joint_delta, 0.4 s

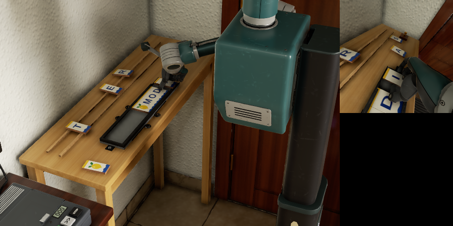R joints 14 59 -37 93 16 -78 130, 483 -461 7, 31 0 -95, -3 -100 -1, 27, tips 17 17 107, 17 74 108, 6 44 63, -10 42 56, -22 42 51. Torso joints 785. Base. Camera -217 1095 1082, 33 -75 -58, -92 -39 -2

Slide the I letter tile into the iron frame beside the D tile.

R494506536511604523477499t501501500i500501500m500500501r500500501l500500501 B500500500
